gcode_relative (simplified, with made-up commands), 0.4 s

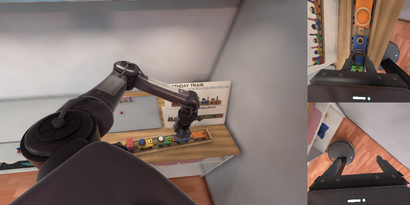R 264 -362 272, 0 0 -100, 0 -100 0, 110. L 452 157 72, 0 0 -100, -60 -80 0, 36. Base. Head 42 48. Camera 113 52 721, 49 45 -74, 67 -74 0

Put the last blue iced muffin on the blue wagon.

T2 G91 G1 X-0.5 Y0.0 Z-8.6 A0.0 B0.0 C0.0 S33.8
